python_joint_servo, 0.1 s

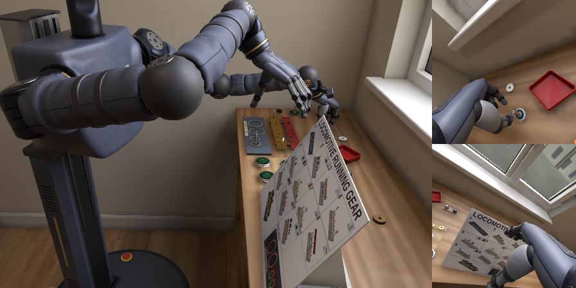R joints 106 11 -82 99 -110 97 -95, 506 50 1090, 0 0 -100, 100 0 0, 96, tips 15 -12 123, 21 106 124, 4 106 125, -13 107 122, -28 104 102. L joints 41 45 -20 72 24 -77 42, 630 523 838, 0 0 -100, -75 -66 0, 11, tips 15 -28 124, 15 -65 126, 7 -44 74, -10 -40 66, -22 -40 59. Torso joints 638. Base. Camera 594 -732 1418, -26 83 -49, 95 30 1
right.servo_j([1.852, 0.200, -1.424, 1.730, -1.914, 1.692, -1.659])
right.gripper.move(0.096)
right.move_thumb(0.015, -0.012, 0.123)
right.move_index(0.021, 0.106, 0.124)
right.move_middle(0.004, 0.106, 0.125)
right.move_ring(-0.013, 0.107, 0.122)
right.move_little(-0.028, 0.104, 0.102)
left.servo_j([0.707, 0.786, -0.344, 1.264, 0.416, -1.339, 0.733])
left.gripper.move(0.011)
left.move_thumb(0.015, -0.028, 0.124)
left.move_index(0.015, -0.065, 0.126)
left.move_middle(0.007, -0.044, 0.074)
left.move_ring(-0.010, -0.040, 0.066)
left.move_little(-0.022, -0.040, 0.059)
torso.move(0.638)
base.move(0.000, 0.000, 0.000)

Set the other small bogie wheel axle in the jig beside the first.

left.servo_j([0.700, 0.784, -0.343, 1.264, 0.414, -1.332, 0.734])
left.move_thumb(0.015, -0.029, 0.124)
left.move_middle(0.007, -0.043, 0.074)
